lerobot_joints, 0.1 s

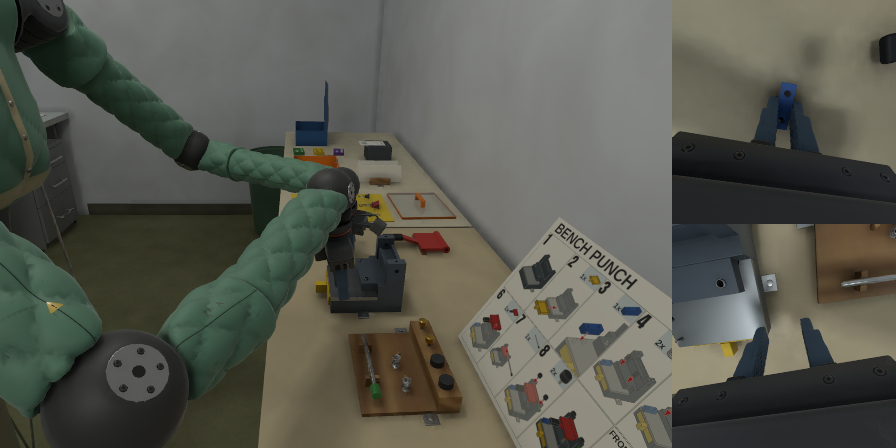R joints 52 15 -75 96 -133 92 62, 699 134 864, 14 3 -99, 20 -98 -1, 39. L joints 21 46 -34 101 -150 96 101, 709 449 798, 10 31 -95, 95 -32 0, 15. Torso joints 810. Base. Camera 700 -637 1349, -2 91 -41, 100 4 3
{"right_j1.pos": 52.4, "right_j2.pos": 15.0, "right_j3.pos": -75.3, "right_j4.pos": 96.1, "right_j5.pos": -133.2, "right_j6.pos": 92.0, "right_j7.pos": 62.4, "right_grip.pos": 35, "left_j1.pos": 20.7, "left_j2.pos": 45.9, "left_j3.pos": -33.9, "left_j4.pos": 100.9, "left_j5.pos": -149.8, "left_j6.pos": 96.2, "left_j7.pos": 101.3, "left_grip.pos": 13, "t1.pos": 809.9, "forward.pos": 0.0, "left.pos": 0.0, "turn_left.pos": 0.0}

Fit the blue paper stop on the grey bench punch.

{"right_j1.pos": 52.9, "right_j2.pos": 19.6, "right_j3.pos": -75.1, "right_j4.pos": 97.1, "right_j5.pos": -134.9, "right_j6.pos": 87.4, "right_j7.pos": 57.9, "right_grip.pos": 35, "left_j1.pos": 20.7, "left_j2.pos": 46.0, "left_j3.pos": -33.9, "left_j4.pos": 100.9, "left_j5.pos": -149.7, "left_j6.pos": 96.1, "left_j7.pos": 101.2, "left_grip.pos": 0, "t1.pos": 810.2, "forward.pos": 0.0, "left.pos": 0.0, "turn_left.pos": 0.0}
